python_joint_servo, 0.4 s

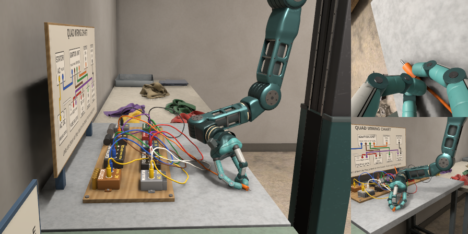R joints -15 3 74 82 -102 75, 265 266 898, -35 61 -71, 34 -62 -70, 11, tips 0 15 131, 11 7 151, -11 6 151. Torso joints 811. Base. Camera 551 1150 1310, -10 -97 -24, -100 9 3
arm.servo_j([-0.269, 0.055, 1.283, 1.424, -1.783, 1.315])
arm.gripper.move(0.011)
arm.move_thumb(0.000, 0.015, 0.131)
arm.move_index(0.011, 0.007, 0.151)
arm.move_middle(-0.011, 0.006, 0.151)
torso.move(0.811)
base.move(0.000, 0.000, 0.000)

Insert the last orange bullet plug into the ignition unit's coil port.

arm.servo_j([-0.136, 0.042, 1.532, 1.468, -1.901, 1.348])
arm.gripper.move(0.000)
arm.move_index(-0.005, -0.002, 0.141)
arm.move_middle(0.005, -0.002, 0.141)
